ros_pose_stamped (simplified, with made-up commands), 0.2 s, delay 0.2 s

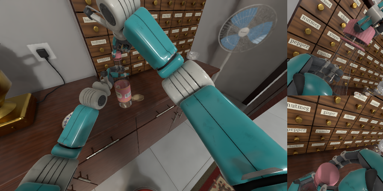R 485 -28 260, 27 39 -88, 83 -56 0, 26, tips 10 13 82, 16 50 83, 5 49 83, -6 27 39, -14 27 35. L 497 -42 191, 32 -95 0, -93 -31 -18, 33, tips 10 2 83, 13 -41 82, 3 -40 83, -8 -46 80, -18 -65 70. Camera 130 -22 379, 71 -20 -68, -27 -96 0
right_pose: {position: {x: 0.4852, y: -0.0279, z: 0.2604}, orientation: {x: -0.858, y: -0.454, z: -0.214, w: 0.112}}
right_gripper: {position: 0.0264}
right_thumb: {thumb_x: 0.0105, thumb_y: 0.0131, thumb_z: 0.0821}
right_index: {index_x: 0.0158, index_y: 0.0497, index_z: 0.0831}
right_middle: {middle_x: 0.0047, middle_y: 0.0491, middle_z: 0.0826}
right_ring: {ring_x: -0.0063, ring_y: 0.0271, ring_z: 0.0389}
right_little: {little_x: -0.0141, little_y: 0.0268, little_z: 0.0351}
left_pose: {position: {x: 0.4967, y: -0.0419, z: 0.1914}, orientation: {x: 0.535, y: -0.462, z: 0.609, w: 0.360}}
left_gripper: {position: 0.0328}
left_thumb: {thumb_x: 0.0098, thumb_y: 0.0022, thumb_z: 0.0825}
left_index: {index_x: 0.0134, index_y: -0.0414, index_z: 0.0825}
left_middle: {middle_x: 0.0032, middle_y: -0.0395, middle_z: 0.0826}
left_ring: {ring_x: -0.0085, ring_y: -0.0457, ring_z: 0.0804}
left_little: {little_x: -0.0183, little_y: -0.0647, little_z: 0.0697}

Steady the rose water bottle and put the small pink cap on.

right_pose: {position: {x: 0.4848, y: -0.0266, z: 0.2591}, orientation: {x: -0.947, y: -0.214, z: -0.236, w: 0.051}}
right_gripper: {position: 0.0120}
right_thumb: {thumb_x: 0.0116, thumb_y: 0.0209, thumb_z: 0.0811}
right_index: {index_x: 0.0155, index_y: 0.0459, index_z: 0.0823}
right_middle: {middle_x: 0.0043, middle_y: 0.0448, middle_z: 0.0817}
right_ring: {ring_x: -0.0064, ring_y: 0.0266, ring_z: 0.0393}
right_little: {little_x: -0.0139, little_y: 0.0267, little_z: 0.0352}
left_pose: {position: {x: 0.4977, y: -0.0422, z: 0.1895}, orientation: {x: 0.535, y: -0.462, z: 0.609, w: 0.360}}
left_gripper: {position: 0.0166}
left_thumb: {thumb_x: 0.0068, thumb_y: -0.0108, thumb_z: 0.0835}
left_index: {index_x: 0.0133, index_y: -0.0336, index_z: 0.0803}
left_middle: {middle_x: 0.0032, middle_y: -0.0360, middle_z: 0.0812}
left_ring: {ring_x: -0.0082, ring_y: -0.0426, ring_z: 0.0798}
left_little: {little_x: -0.0180, little_y: -0.0649, little_z: 0.0701}
